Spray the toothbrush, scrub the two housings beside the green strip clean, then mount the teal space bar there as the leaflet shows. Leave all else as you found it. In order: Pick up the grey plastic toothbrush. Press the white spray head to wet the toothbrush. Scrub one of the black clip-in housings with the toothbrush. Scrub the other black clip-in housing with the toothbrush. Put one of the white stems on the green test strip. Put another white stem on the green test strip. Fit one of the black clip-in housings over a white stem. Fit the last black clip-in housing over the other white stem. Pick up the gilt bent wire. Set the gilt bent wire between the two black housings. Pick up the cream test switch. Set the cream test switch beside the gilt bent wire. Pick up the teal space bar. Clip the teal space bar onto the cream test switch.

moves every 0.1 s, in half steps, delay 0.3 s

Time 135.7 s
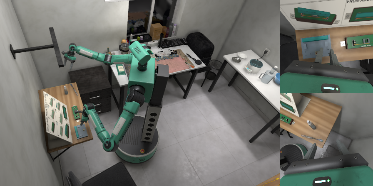C549 R355867631474586457415500552070e457853658 L412903490463591484485511598023e487864423

L512516479505484509500
L507524490e509500495
L503524497
L501516498500500500500
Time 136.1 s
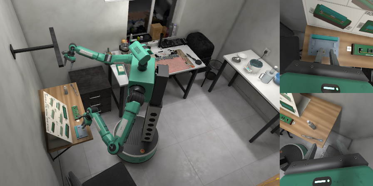C549 R355867631474586457415500552070e457853658 L416904482456588481463501593026e496862418

L502508501
hold
hold
hold
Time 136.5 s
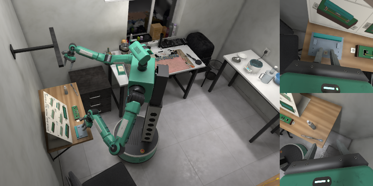C549 R355867631474587457415500552070e457853658 L417909481455587481461500592026e498863417

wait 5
L502506501
L502514501
L502518501
L501516503
